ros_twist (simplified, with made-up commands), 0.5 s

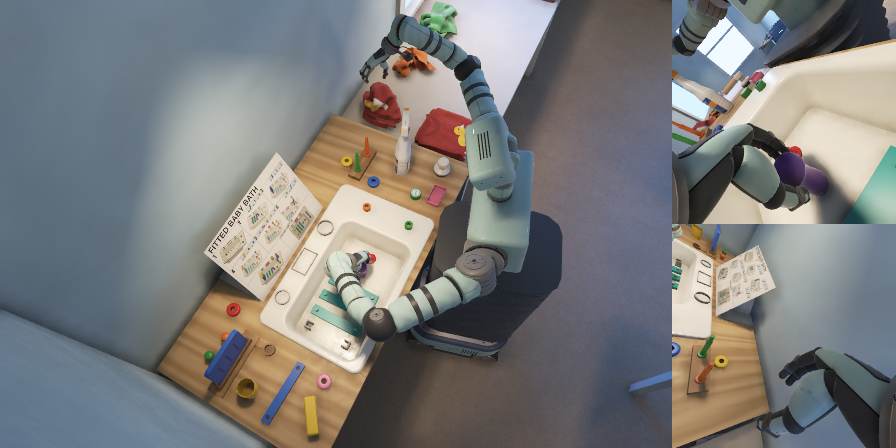R 497 -423 393, 0 0 -100, 91 42 0, 50, tips 12 8 105, 18 71 106, 3 71 105. L 430 159 67, -1 0 -100, 44 90 0, 44, tips 13 -11 105, 18 -68 105, 4 -68 105. Base. Camera 252 766 1597, 18 -44 -88, -97 -24 -8

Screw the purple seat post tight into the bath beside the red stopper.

right_twist: {linear: {x: 0.000, y: 0.000, z: 0.000}, angular: {x: 0.00, y: 0.00, z: 0.00}}
right_gripper: {position: 0.050}
right_thumb: {thumb_x: 0.000, thumb_y: 0.000, thumb_z: 0.000}
right_index: {index_x: 0.000, index_y: 0.000, index_z: 0.000}
right_middle: {middle_x: 0.000, middle_y: 0.000, middle_z: 0.000}
left_twist: {linear: {x: 0.000, y: 0.001, z: 0.000}, angular: {x: 0.02, y: 0.00, z: 1.21}}
left_gripper: {position: 0.034}
left_thumb: {thumb_x: 0.000, thumb_y: -0.014, thumb_z: 0.000}
left_index: {index_x: 0.001, index_y: 0.002, index_z: 0.000}
left_middle: {middle_x: -0.002, middle_y: 0.008, middle_z: 0.000}
cmd_vel: {linear: {x: 0.000, y: 0.000}, angular: {z: 0.000}}
